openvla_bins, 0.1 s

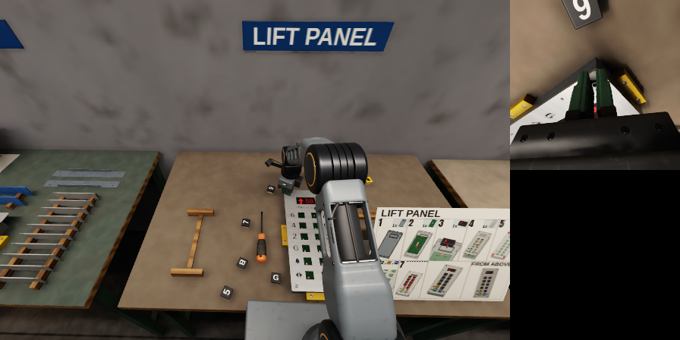R 131 82 904, 0 69 72, 49 -63 61, 8. Base. Camera 758, 0 -70 -72

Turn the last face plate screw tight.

128 128 128 128 159 160 0 128 128 128
